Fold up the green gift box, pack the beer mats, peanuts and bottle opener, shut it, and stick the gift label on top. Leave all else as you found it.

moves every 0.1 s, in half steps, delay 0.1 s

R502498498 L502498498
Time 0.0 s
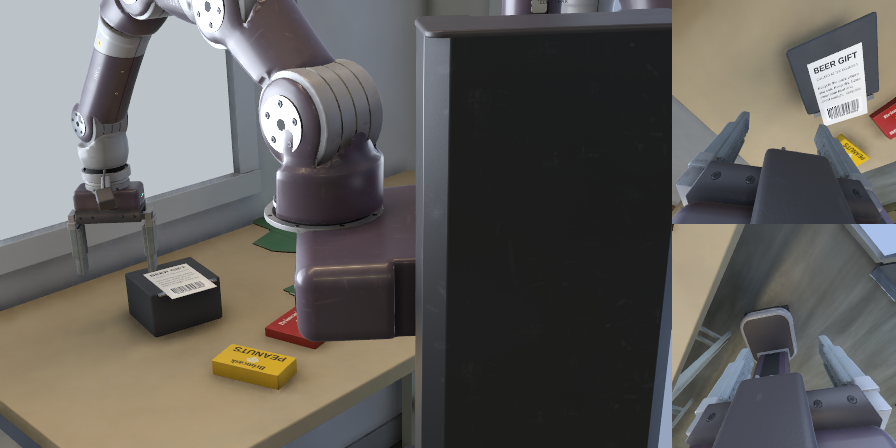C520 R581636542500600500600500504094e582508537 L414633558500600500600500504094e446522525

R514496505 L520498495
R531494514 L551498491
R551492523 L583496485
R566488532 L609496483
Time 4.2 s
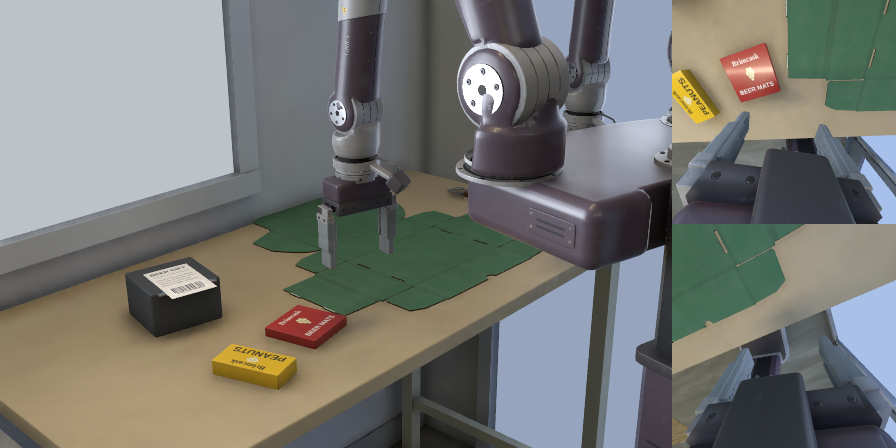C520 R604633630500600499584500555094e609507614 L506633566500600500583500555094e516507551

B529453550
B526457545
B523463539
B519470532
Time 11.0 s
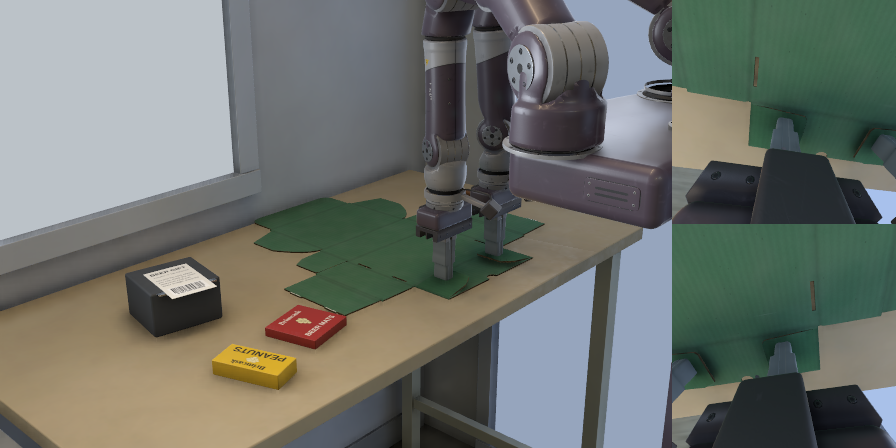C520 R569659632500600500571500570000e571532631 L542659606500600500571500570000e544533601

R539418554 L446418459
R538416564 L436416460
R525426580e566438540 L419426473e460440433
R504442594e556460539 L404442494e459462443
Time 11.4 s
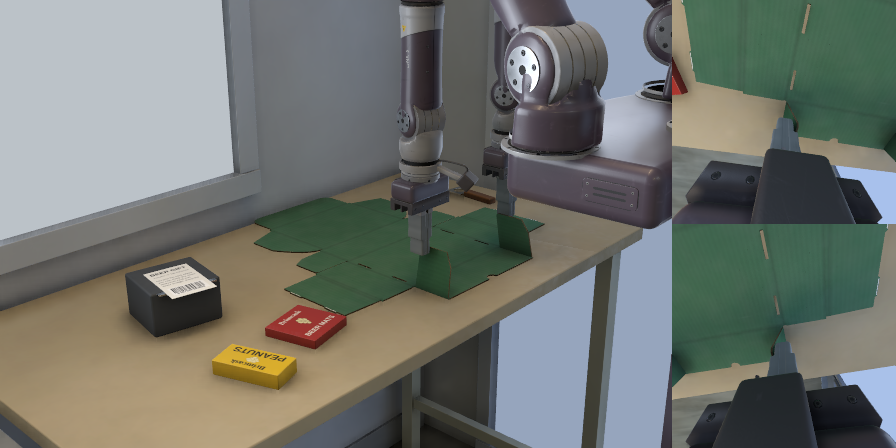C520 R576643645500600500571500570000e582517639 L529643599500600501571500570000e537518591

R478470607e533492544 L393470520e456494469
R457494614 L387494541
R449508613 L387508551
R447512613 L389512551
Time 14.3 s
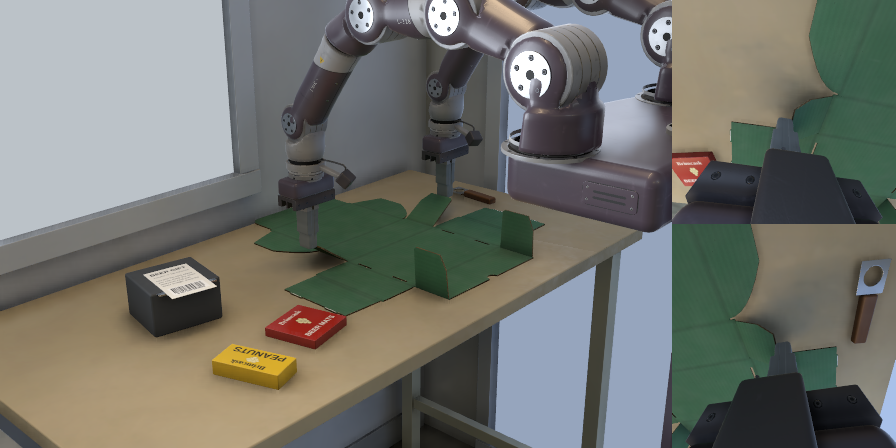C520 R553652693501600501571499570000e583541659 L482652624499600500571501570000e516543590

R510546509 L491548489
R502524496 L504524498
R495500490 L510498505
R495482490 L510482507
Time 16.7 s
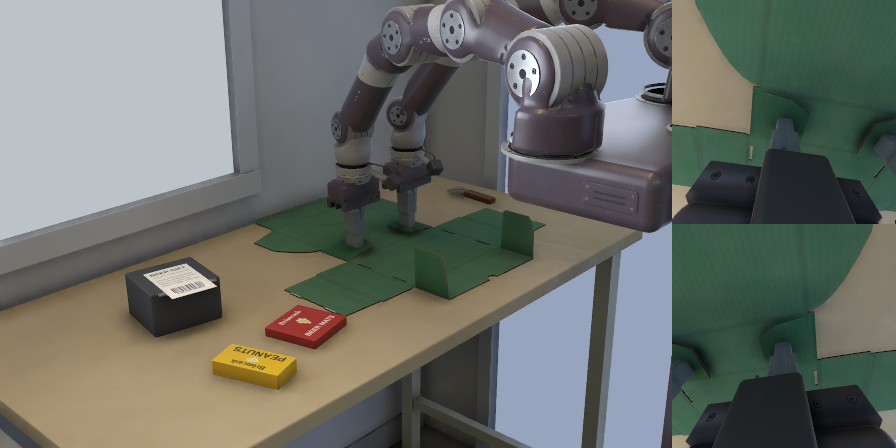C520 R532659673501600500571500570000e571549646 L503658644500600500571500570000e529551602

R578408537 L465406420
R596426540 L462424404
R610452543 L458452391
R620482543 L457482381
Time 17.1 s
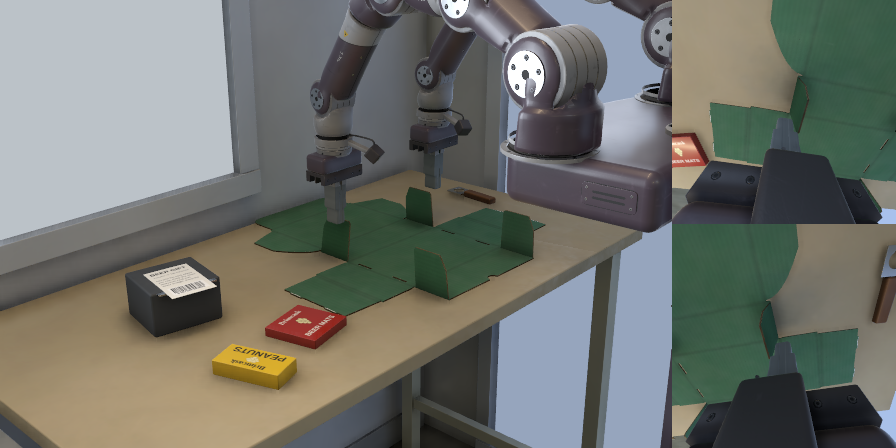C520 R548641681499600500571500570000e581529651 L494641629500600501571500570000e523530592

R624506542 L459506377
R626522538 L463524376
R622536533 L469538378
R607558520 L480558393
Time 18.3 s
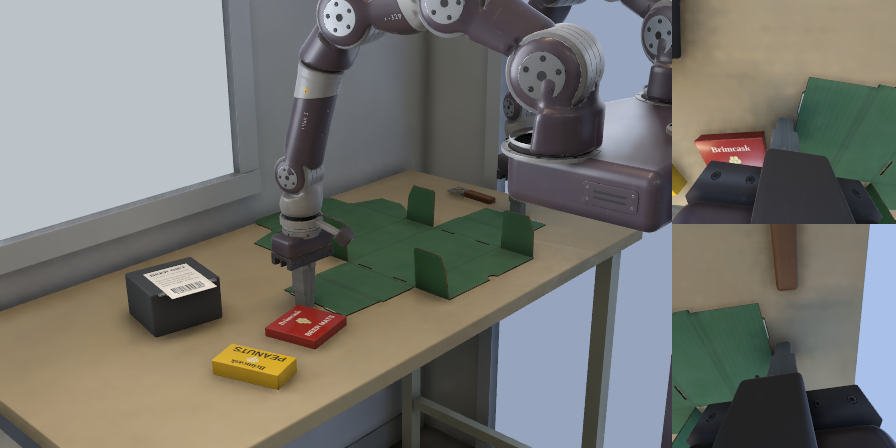C520 R591663692500600500571500570000e602540669 L482662586499600500571500570000e506540572

R495504486 L510502505
R489500475 L513500511
R491498477 L511498509
L506496504
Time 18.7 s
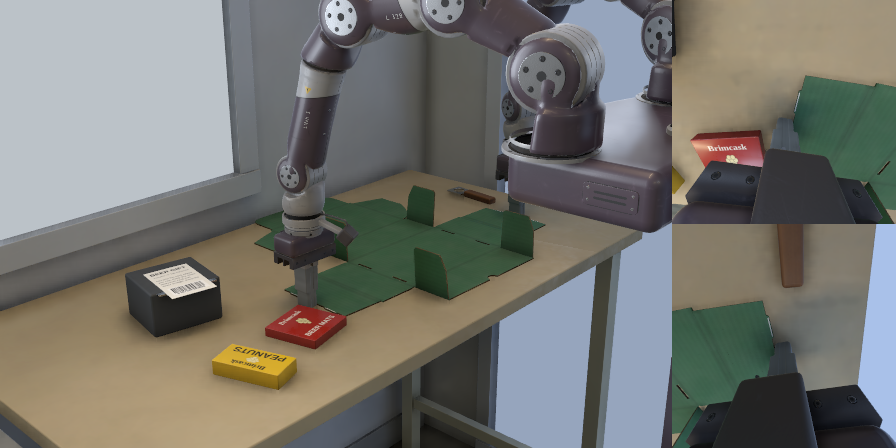C520 R590663690500600500571500570000e601539668 L483662587500600500571500570000e507540573

R499490490 L508490504
R497480490 L510482505
R495472488 L512472505
R493468486 L514466507
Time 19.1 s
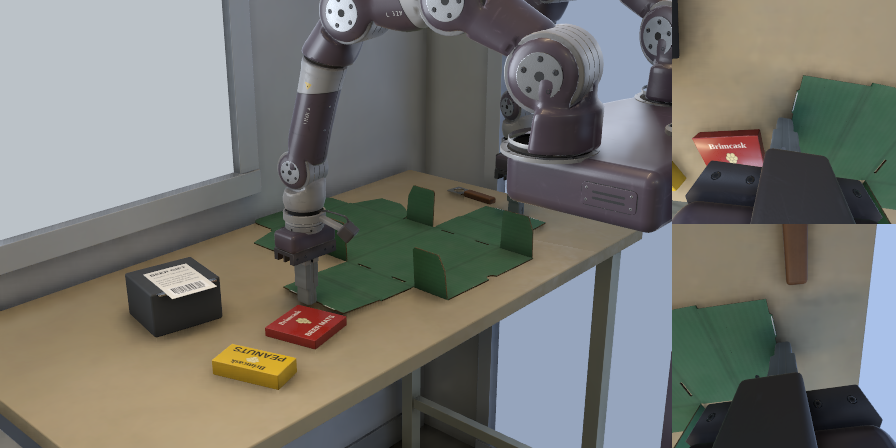C520 R589661689501600501571499570000e601537667 L483661587499600499571501570000e507538573

R489464483 L517464511
R485464481 L521466513
R483470479 L523470515
R487480481 L519480511
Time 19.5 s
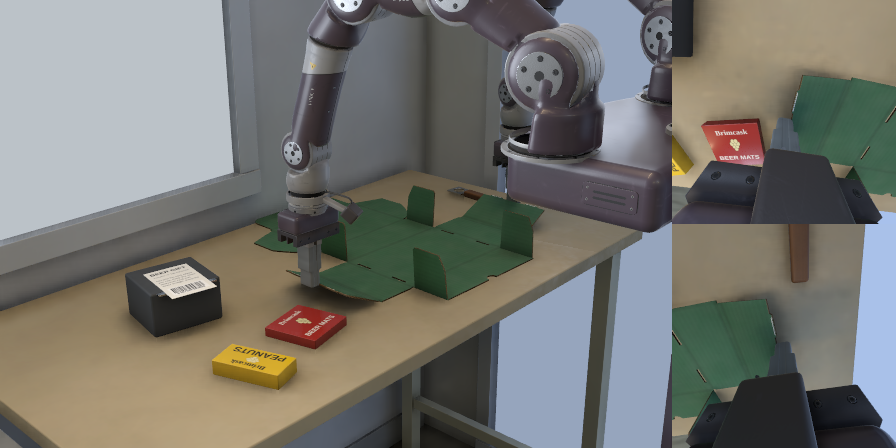C520 R588653688501600501571499570000e600530665 L485653589498600499571502570000e510531574

R506512500 L500512494
R523544519 L481544477
R521556517 L483556479
R510548507 L495550490
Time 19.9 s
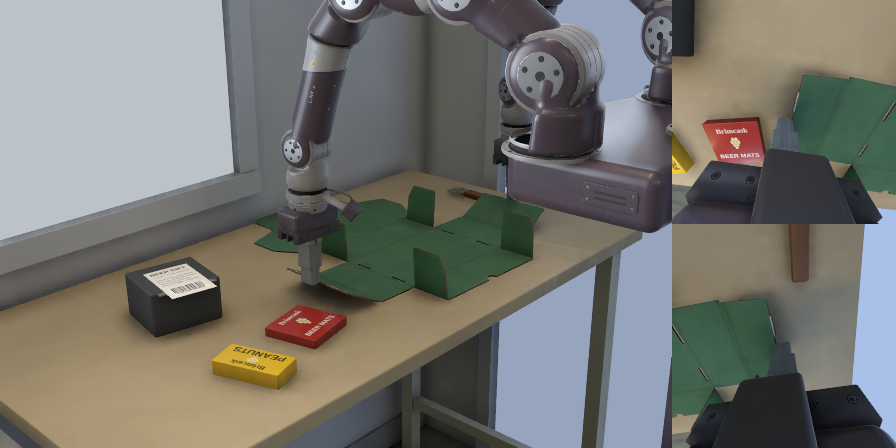C520 R589655689501600500571499570000e601532666 L484655588499600499571501570000e509533573

R502528496 L504528498
R497504490 L510504505
R491480487 L512480507
R487462485 L515464511
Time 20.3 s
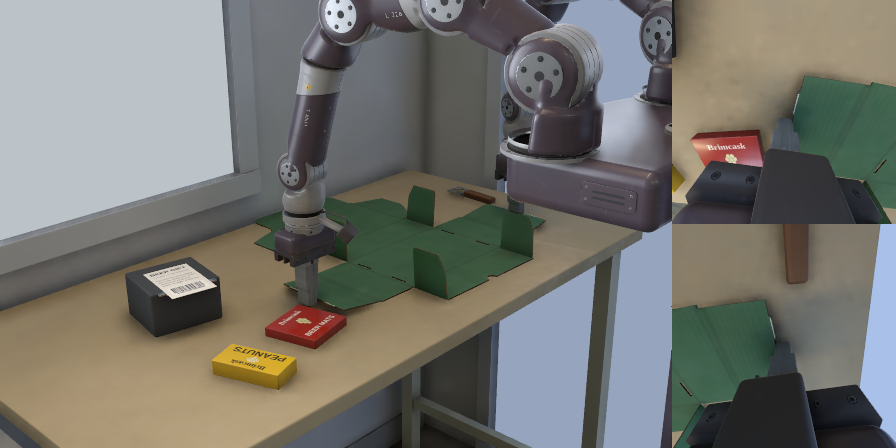C520 R589662689500600500571500570000e601538667 L484661587500600500571500570000e507539573

R481454477 L523454517
R476454470 L531452524
R468456462 L538456530
R462460458 L542460537
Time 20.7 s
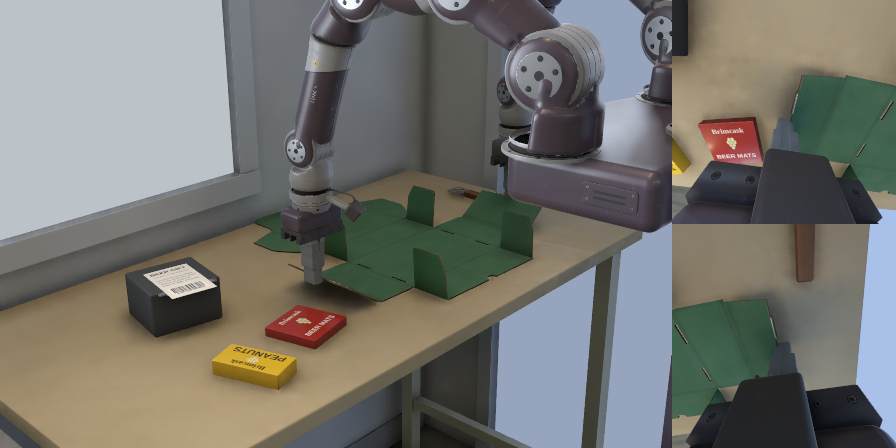C520 R586652686500600501572499570000e599529663 L487652590499600500572501570000e511530575

R459464453 L548464541
R457464451 L548466543
R459462455 L546462541
R462462458 L542460537
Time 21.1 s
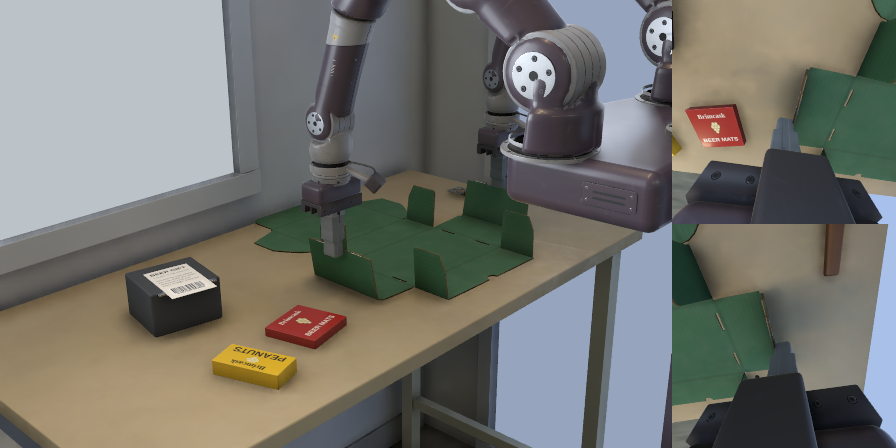C520 R577644678501600501571499570000e594521655 L496644599499600499571501570000e519522580

R461460456 L546462539
R453462451 L549464545
R449472447 L553472549
R449480447 L553480551
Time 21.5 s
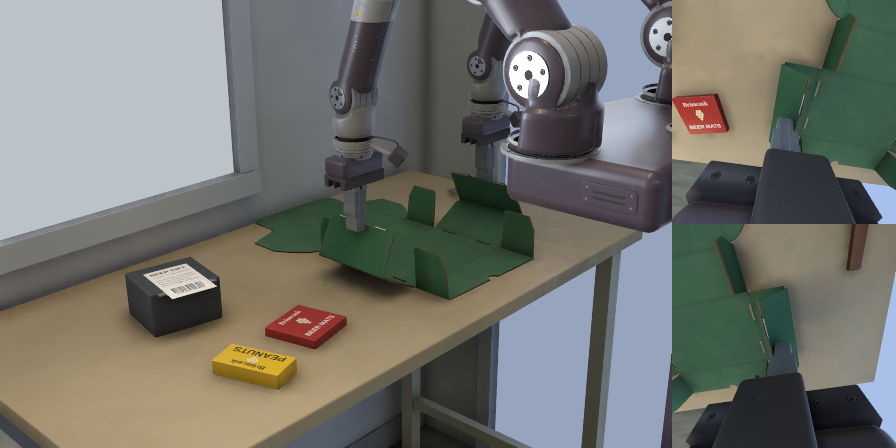C520 R568636668501600501571499570000e589515647 L505636608499600500571501570000e527516584

R451490449 L551492547
R457500455 L544500543
R476502472 L527502524
R496494492498498502540 L508492506
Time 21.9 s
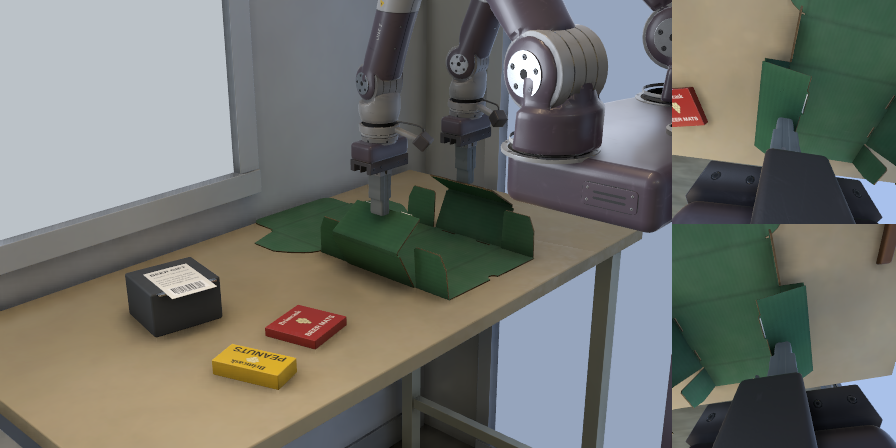C520 R557634658501600500571499570000e583514639 L516633618499600500571501570000e535515589

R516460505500490502540 L492460492502510500500
R534430506500474500540 L483432487502524500500
R545442487500442500540 L490446503500554500500
R550474465500410500540 L501478522498582500500
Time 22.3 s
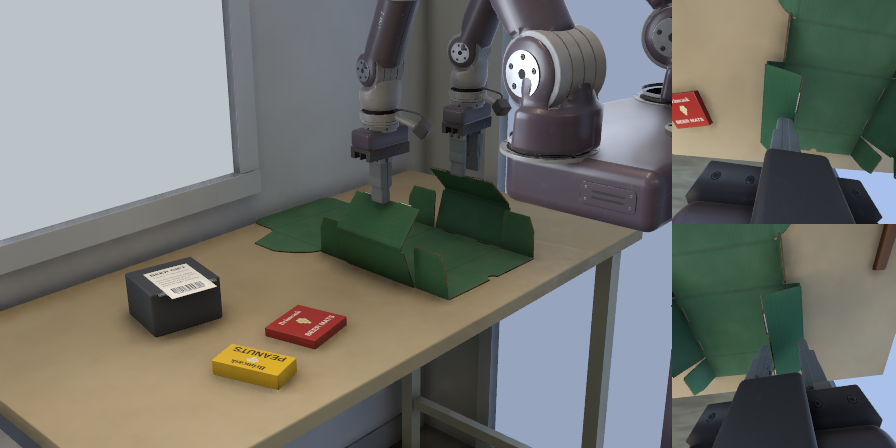C520 R559626658500600500565500576040e588507637 L515626618500600500577500564000e537509586

R551494457500396498525e517474483 L506504532500596500500
R549500453500394498500e511480483 L506520530500598500500
R549510451500394500500e509488485 L506532526500598500500
R553522449500396500500e503502488 L509542521500598500500
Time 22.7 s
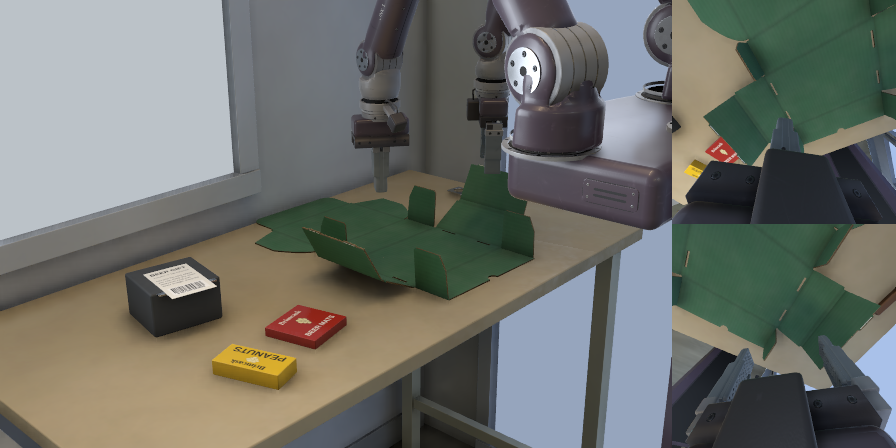C520 R570623649500600500497500600094e593501633 L516625624500600500600500502000e537511589

R549542453500410498500e484522501 L509558517502592500500
R538558460500428498500e476542505 L507574512502584500500e495532518
R519560477500460500500 L504582508500556500500
R506548492500486500500e483546509 L502584504500528500500e493540520
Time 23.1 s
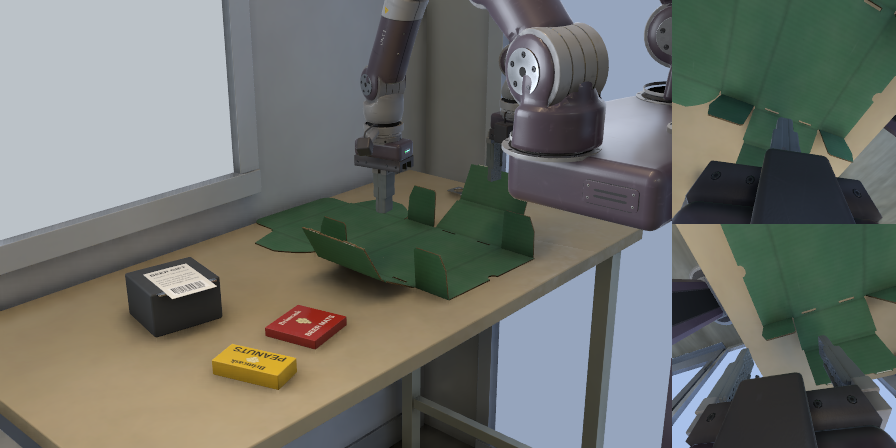C520 R580632639500600500435500576094e590505632 L518638628500600500578500438000e536521595

R504528498 L502572500
R502508498 L502554498502502500500
Re500504500 L502528496e500532498
L500508496
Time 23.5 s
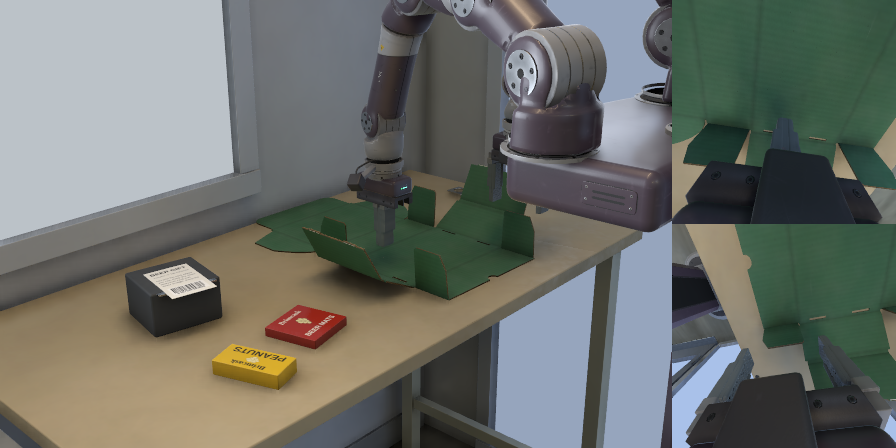C520 R580639639500600500430500572094e588512633 L518654629500600500569500428000e534534600

hold
hold
R502518498 L502510498
R502538498 L504524498
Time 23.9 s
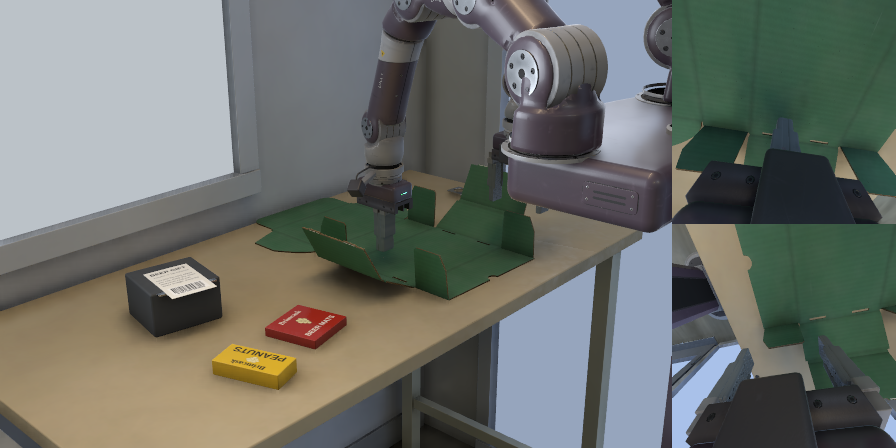C520 R580638638500600500430500572094e589511633 L518655629500600500569500428000e534536600

R502554498 L504530498
R504562498 L504528498
R504558498e475556519 L502522498
R502544498e479544513 L502514498e498510504
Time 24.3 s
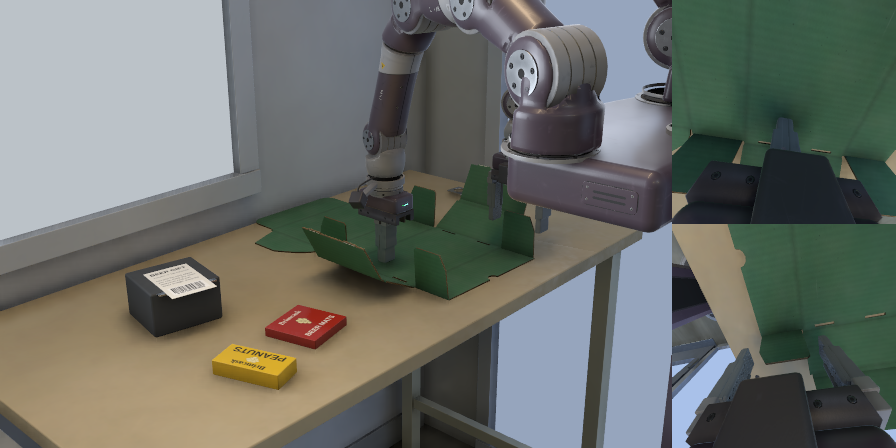C520 R581650638500600500430500572094e586522635 L518661629500600500570500428000e534541601

R500524498 L502510498
R500506500500500500473
R500498500 L502510498498500500500
hold
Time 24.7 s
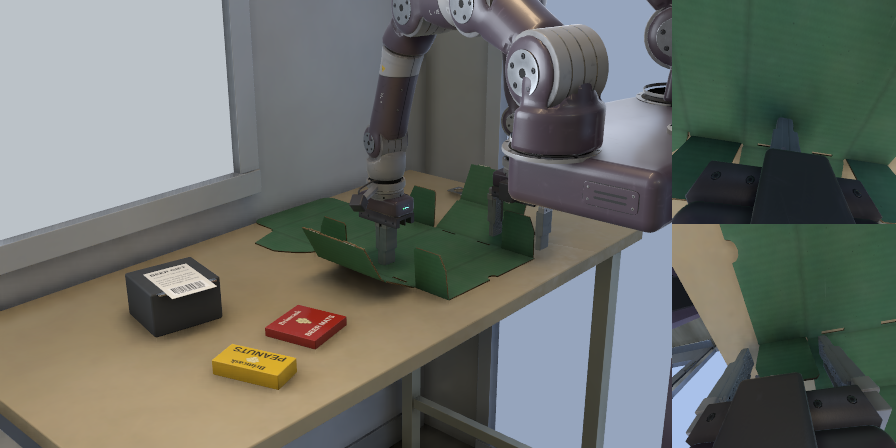C520 R581656638500600500430500572092e583529637 L518662629500600500570500428000e533541601

hold
hold
R500498500500500502496
Re529502482
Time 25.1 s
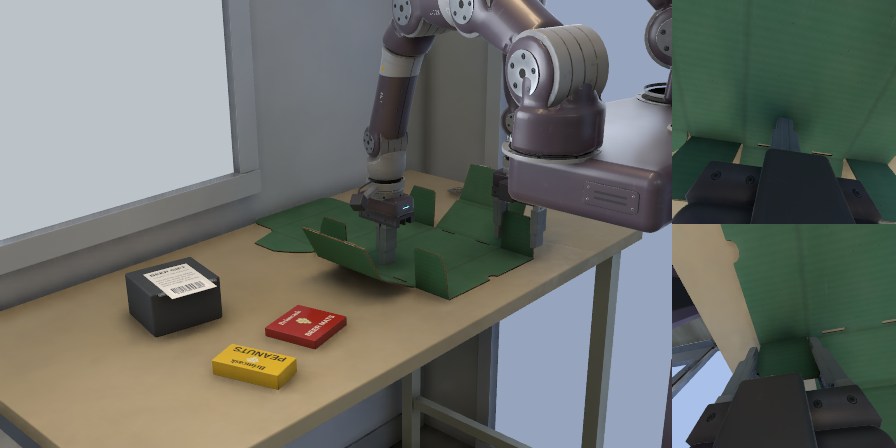C520 R581656638501600500430501572070e583529637 L518662629500600500570500428000e533542601

Re538502474
Re536504474
Re536502476
R498498500
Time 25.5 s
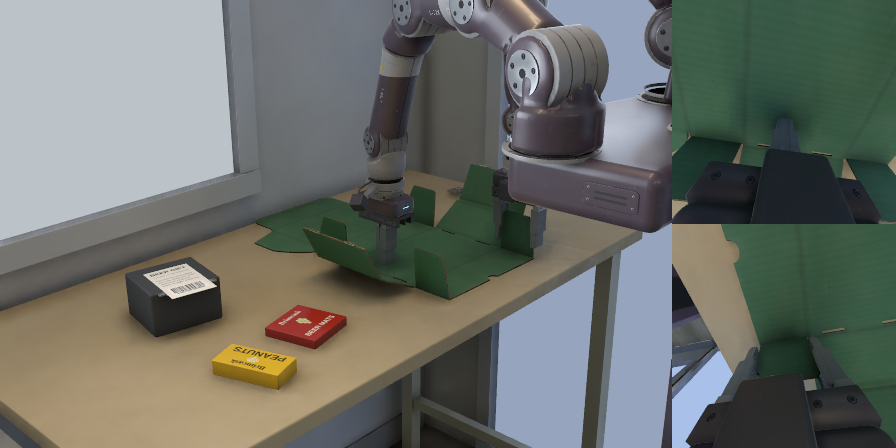C520 R581656638500600499430501572070e584529636 L518662629500600500570500428000e533542601

Re536504474
Re538504474
R496496502496500496500
R494492504487500487500
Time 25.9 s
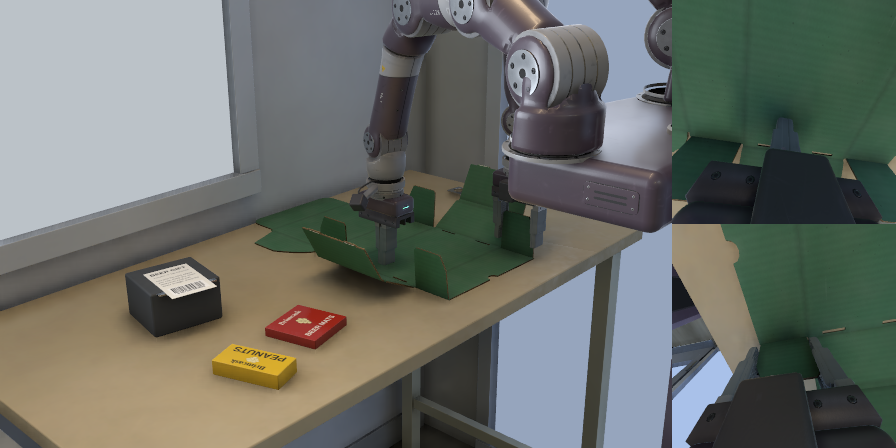C520 R581656638501600499431502572070e584529636 L518662629500600500570500428000e533542601

R494488504479500483500
R490488505471500478500
R489486509466500470500
R487486513464500466500
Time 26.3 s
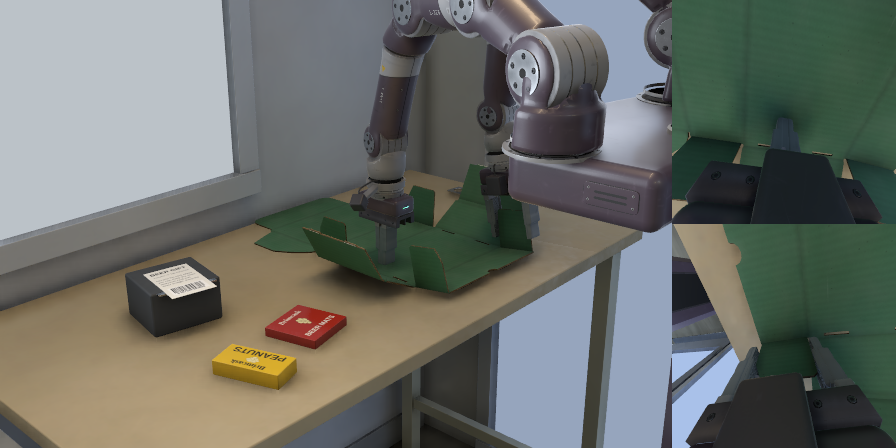C520 R580654639518597482433526569070e582529641 L518662629500600500570500428000e533542601

R487488513464502466500
R489490509475502476500
R492492506489502489500
R496492504
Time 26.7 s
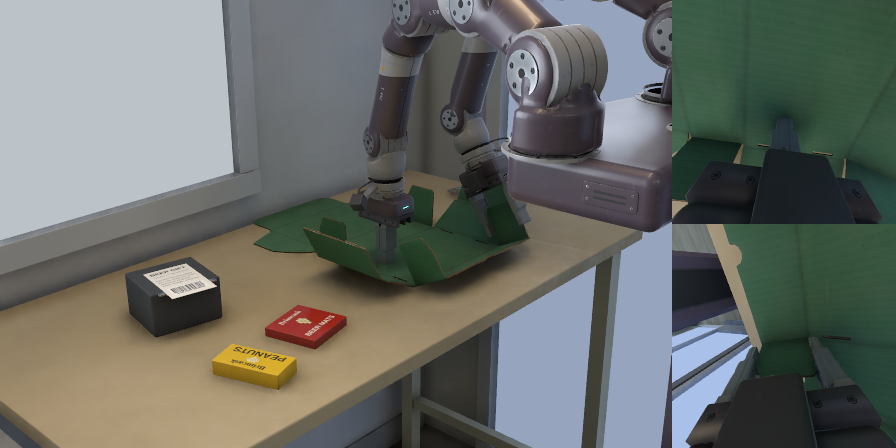C520 R578652642537584462441554561070e578539647 L518662629500600500570500428000e533541601

R498494500500502500524
R502504492510500509500 L502512494
R511512485523500521500
R515510483534502534500
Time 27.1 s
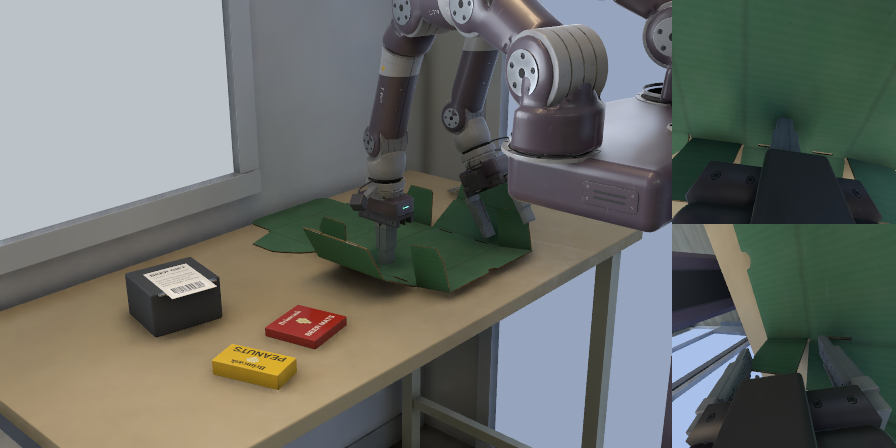C520 R578652641534588466439548563094e578538647 L518662629500600500570500428000e533541601

R507504484540502542500
R480502467536500536500
R451506441527500526500
R436508424521500519500e459500411 Le500510500
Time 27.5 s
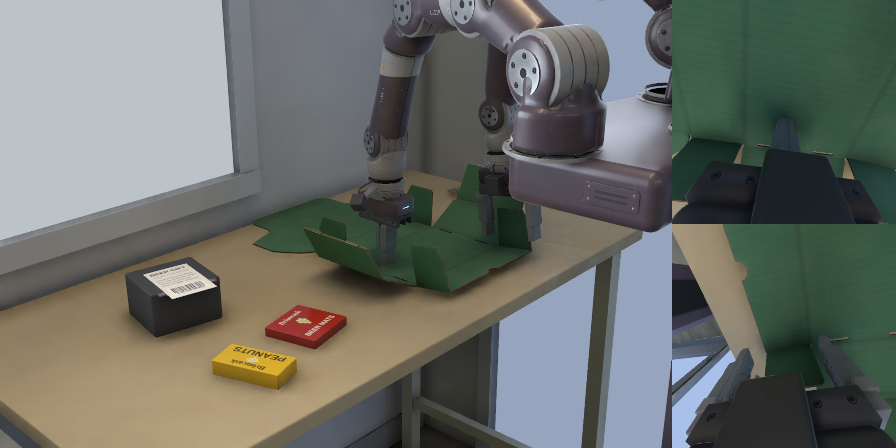C520 R576654635508599491431512572094e581528637 L518662629500600500570500428000e533542601

R433508422519500517481
R432506424513500513500
R436504424506498508500
R444510435
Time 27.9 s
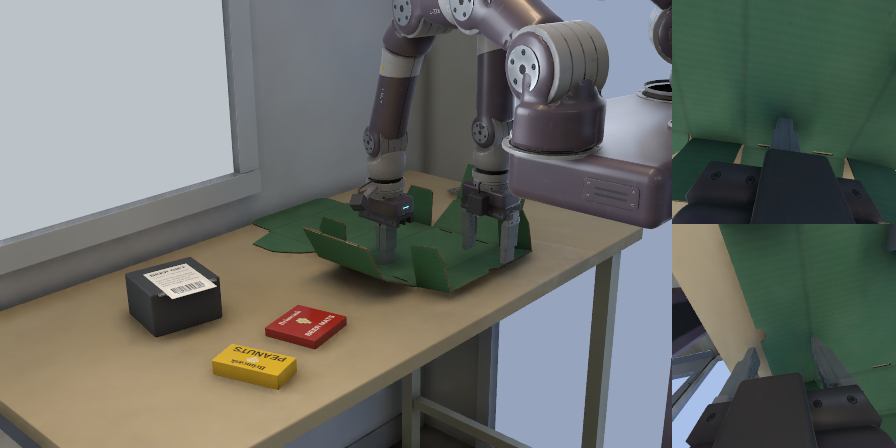C520 R563656619498600504431496572075e573528617 L518662629500600500570500428000e533542601

R453518447498500504500
R470524466
R487524487
R494516498498500500500
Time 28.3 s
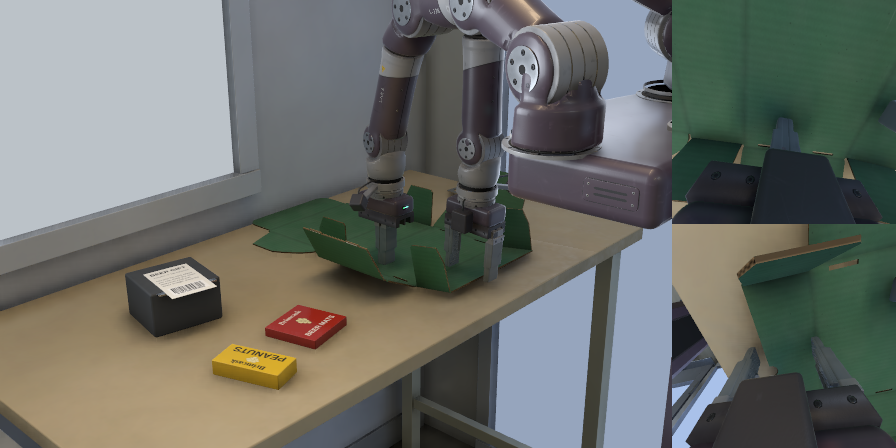C520 R555660610496600505431494572075e566532607 L518662629500600500570500428000e533542601

hold
hold
hold
hold
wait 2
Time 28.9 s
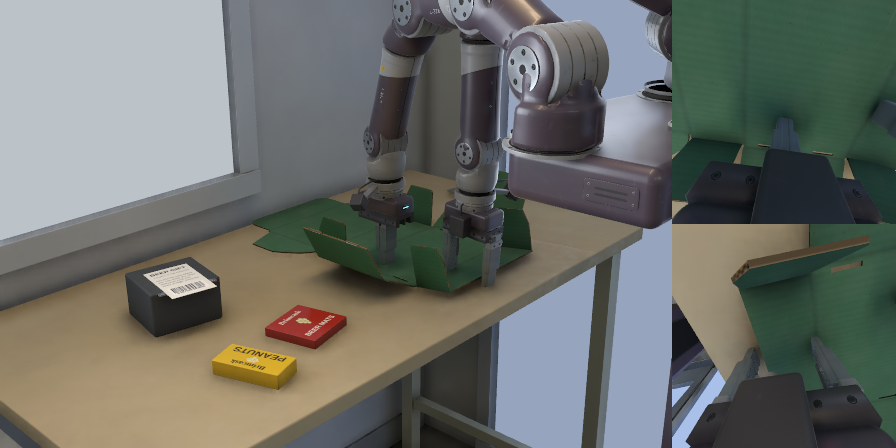C520 R555661610497600504431495572075e566534607 L518662629500600500570500428000e533542601

R498500500
hold
hold
R493500512498496502500
R487498523496494504500
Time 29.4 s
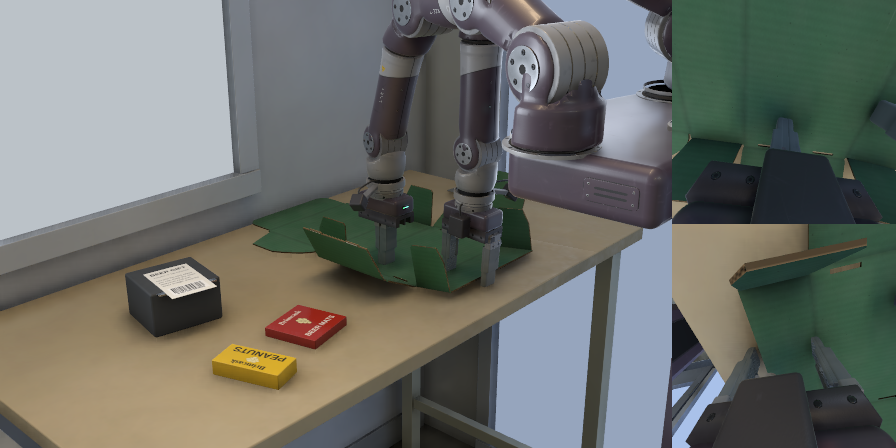C520 R554661610497600504431495572075e565534607 L518662629500600500570500428000e533542601

R485484523496496506500
R483466519498498506500
R483458515
R483458513500502502484
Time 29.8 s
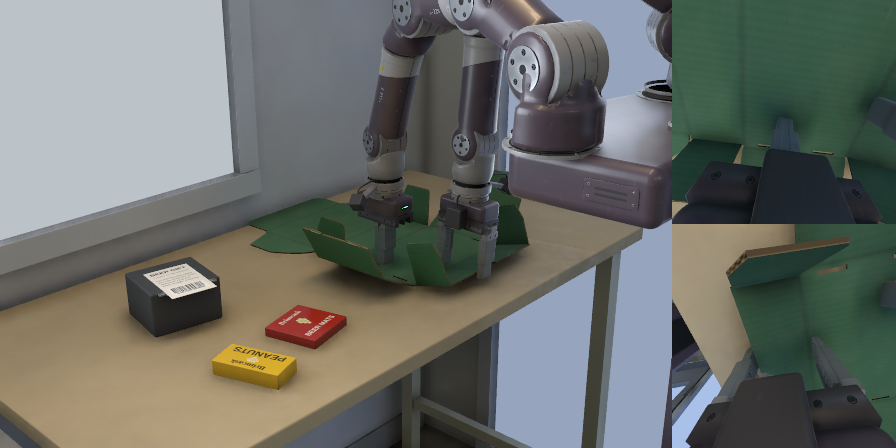C520 R552658614494600500428496570076e569532612 L518662629499600501570501428000e533542601

R481462513500502500500
R477468517502500500500
R483484513502500498500
hold
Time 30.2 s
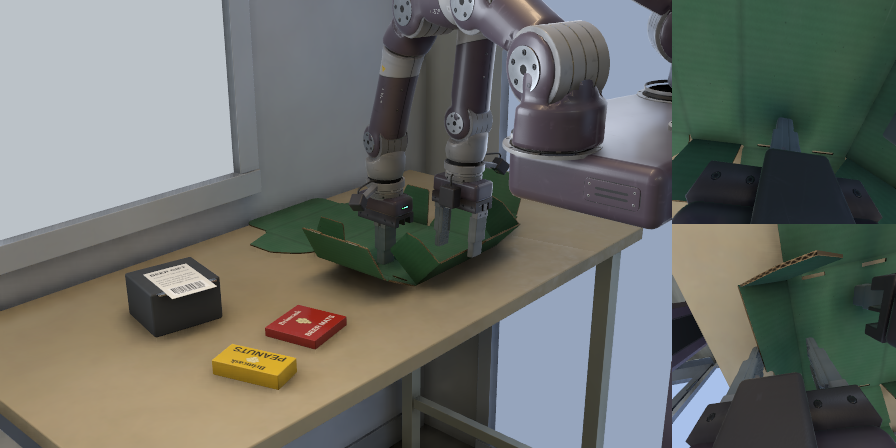C520 R550650617495600499428497569061e566524615 L518662629499600501570501428000e533542601

R494498504500502502479
R486494505498502498500
R483492515500502492479
R487496517504500492500
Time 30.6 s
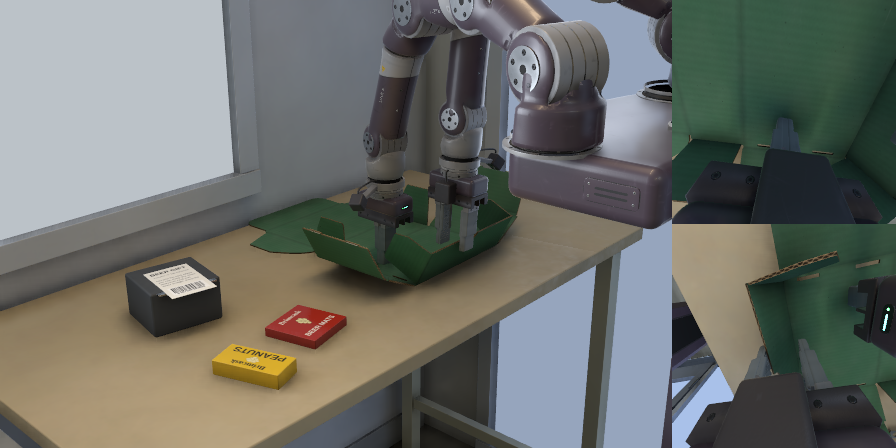C520 R548649617497600498428499570041e563523616 L518662629499600501570501428000e533542601

R491500513504500498500
hold
hold
hold
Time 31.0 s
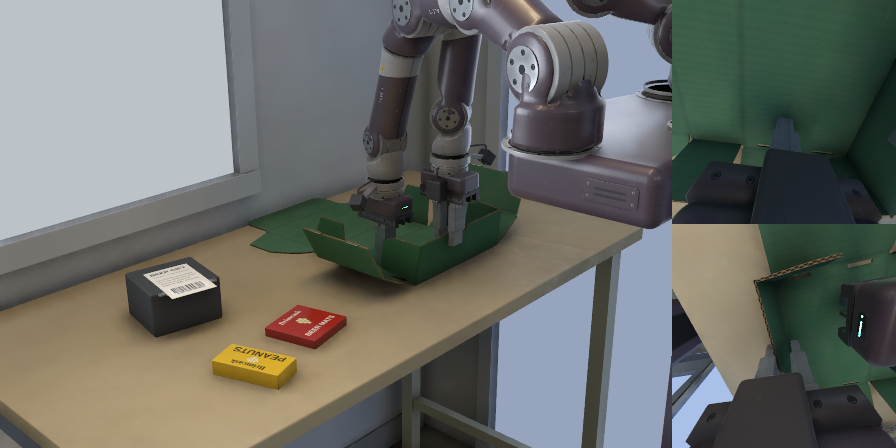C520 R546649620500600499428500570021e563523617 L518662629499600501570501428000e533542601

R498500500500500500488
hold
hold
hold
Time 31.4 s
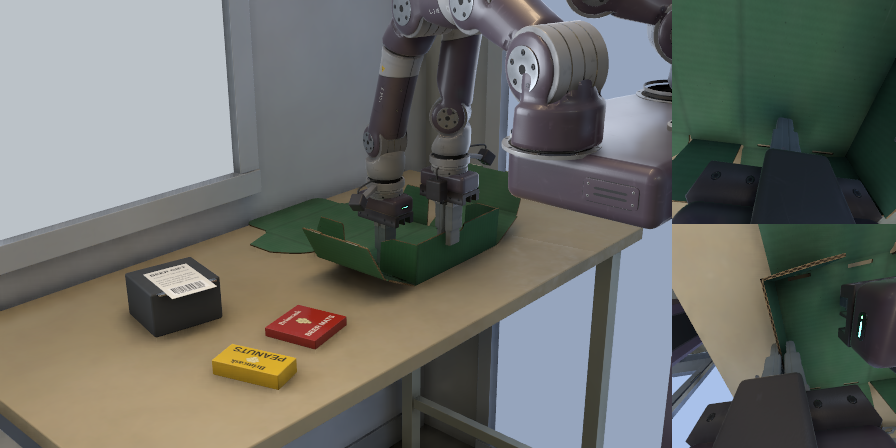C520 R546649620500600499428501570008e562523617 L518662629499600501570501428000e533542601

R498498502500502502492
hold
R500498500500502500500
hold
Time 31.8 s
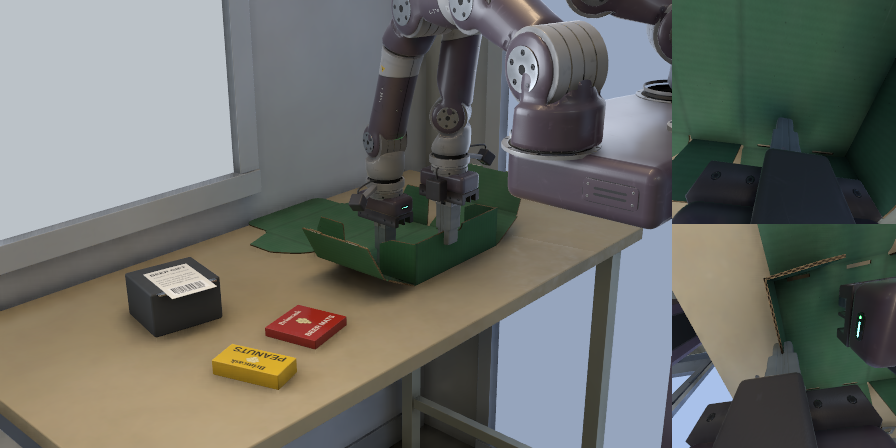C520 R546649620500600499428500569002e563523617 L518662629499600501570501428000e533542601

L504508492498500500540
L505490490498498500540
L498470494498496498540
L475460521500496500540
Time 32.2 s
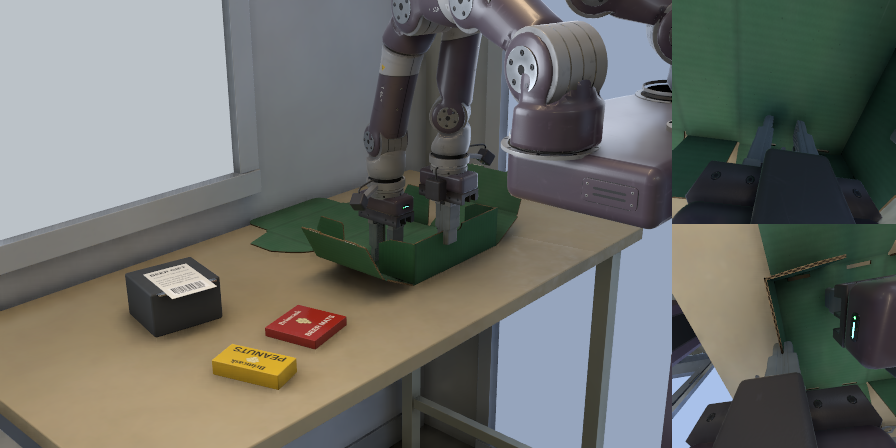C520 R546649620499600500428500570002e563523617 L518660628500600500570500429040e534541601

L455468543500498500540
L442484559500498500525
L438494564
L445498555
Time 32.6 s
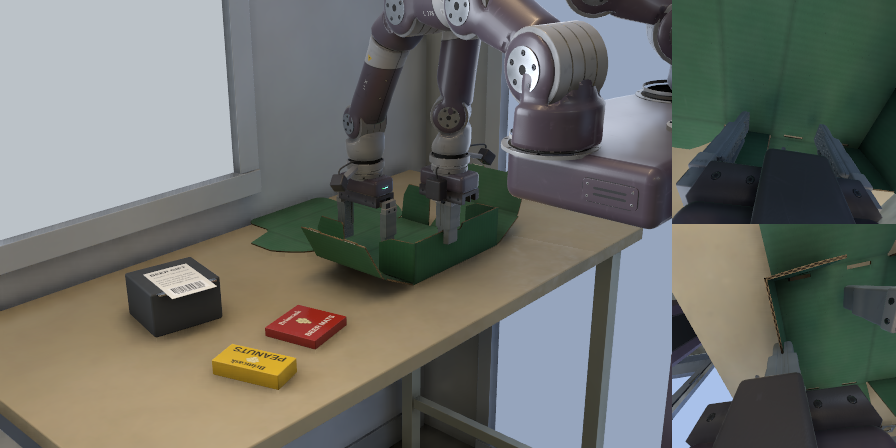C520 R546648620499600500429500570002e563523617 L508655638500600500572500430094e531541601

L457498542
L479498523
hold
hold
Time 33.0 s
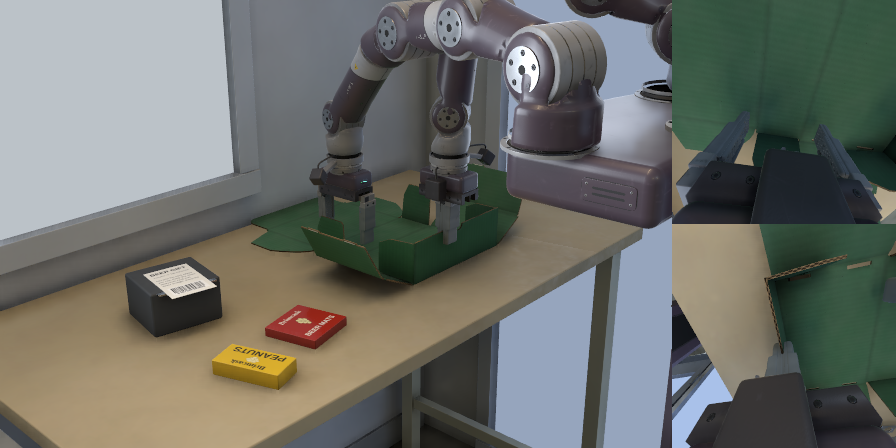C520 R546649620499600500429500570002e563523617 L500655646500600500572500430094e528551602

hold
hold
hold
R502500498
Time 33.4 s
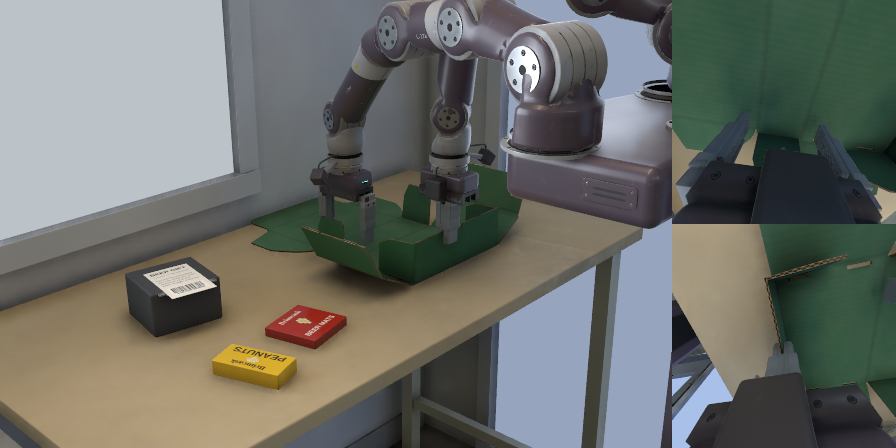C520 R546649620499600500429500570002e563523617 L500655646500600500572500430094e528551602

R504500498
hold
hold
hold
L492500492
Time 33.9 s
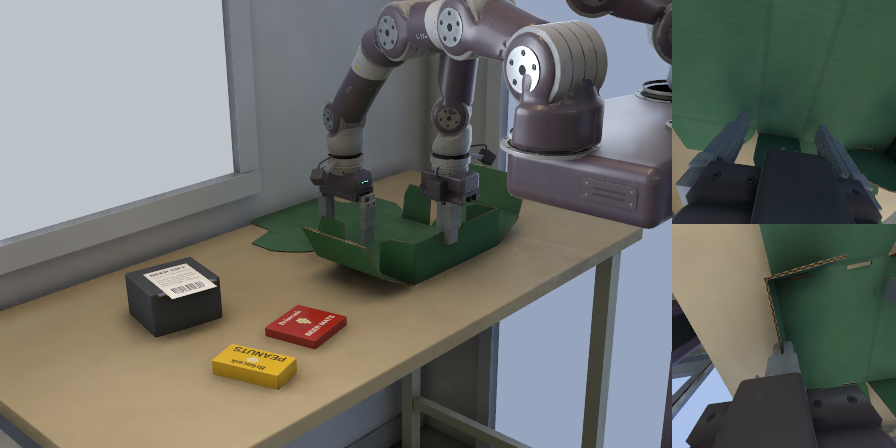C520 R546649620499600500429500570002e563523617 L500655646500600500572500430094e528551602

L483500483
L475500474
L472500470
L476500472
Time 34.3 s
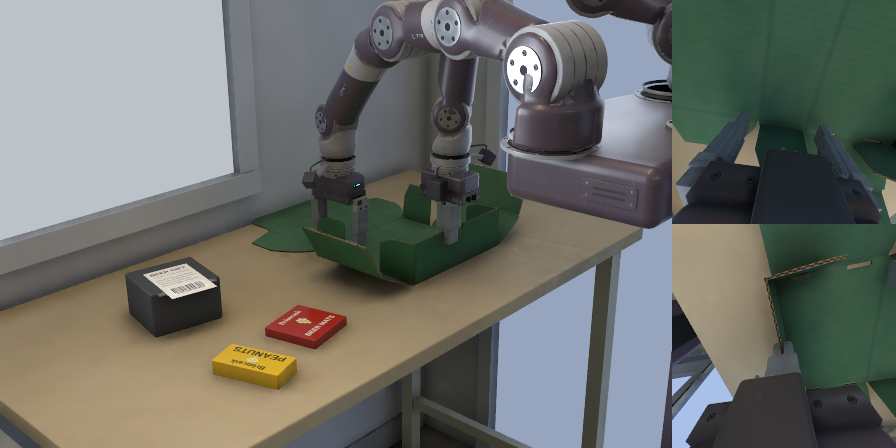C520 R546649620499600500429500570002e563523617 L496655642500600500572500430094e526550600

L481500477
L491500487
L498498496500500500473
hold
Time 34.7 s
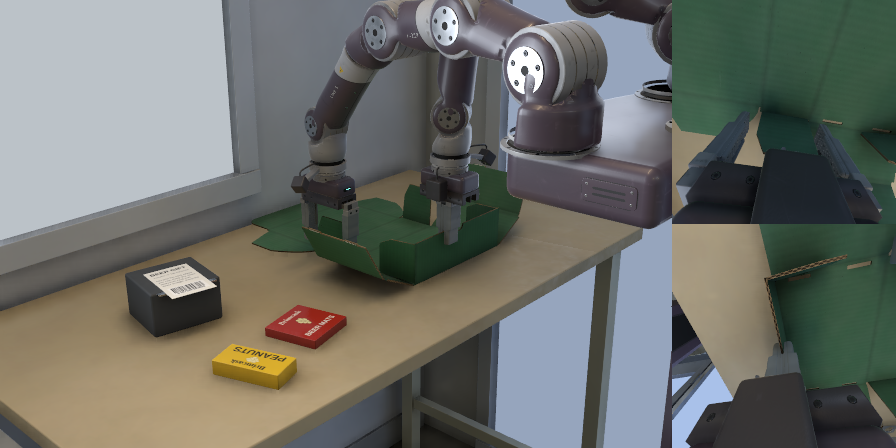C520 R546649620499600500429500570002e563523617 L492656638500600500572500430094e523550598

hold
hold
L502498498500500502500
L504496496507500510496
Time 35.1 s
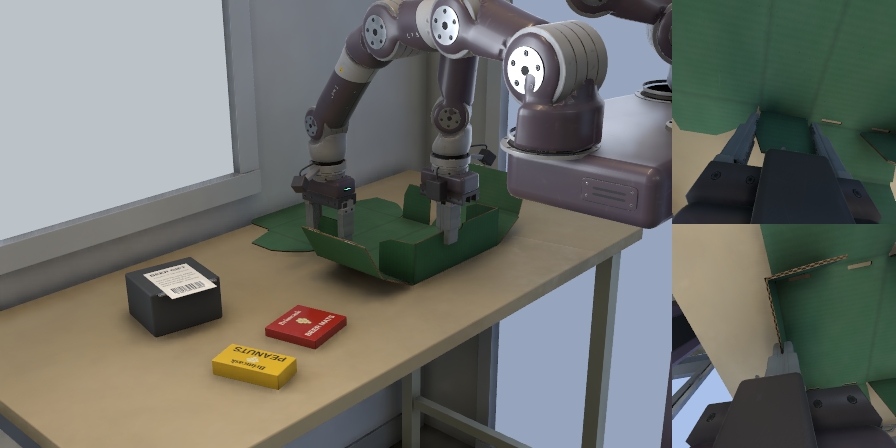C520 R546649620499600500429499570002e563523617 L492656639500600500572500430070e523550598

L506492494517500519500
L509488490525500526500
L509486489524500528500
L509486490523500525500
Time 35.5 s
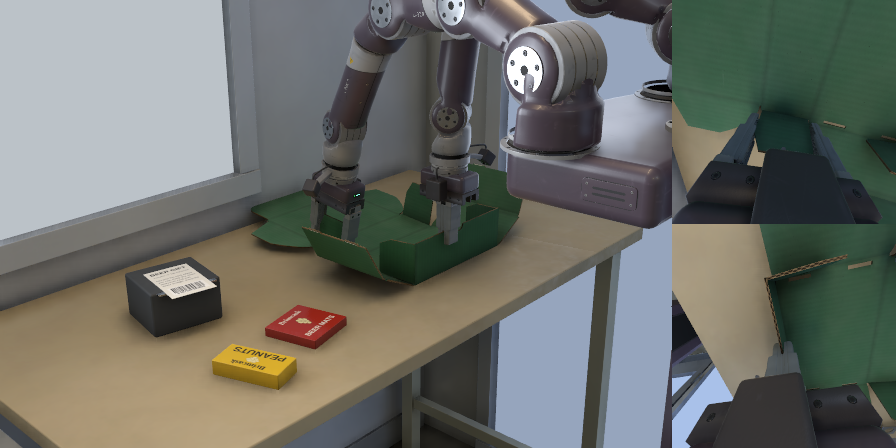C520 R546649620500600499428501570002e563523617 L493654637485598514570521432070e525541597

L510488495519502521500
L510492495517502517500
L513492491517500517500
L515488487515500517518
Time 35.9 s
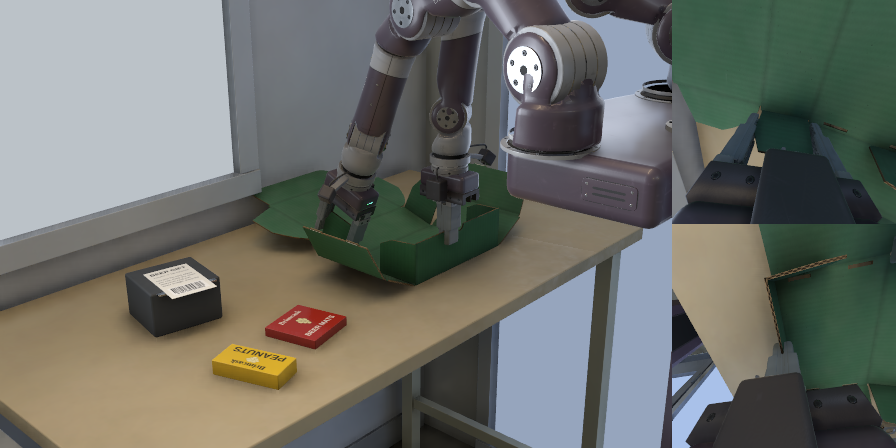C520 R546649620500600499428501570002e563523617 L495652636471592528566540436070e533541589

L521486479502500502500
L530484472485500483524
Re500502502 L534482468475500474500e454418561
L536478466473502474500
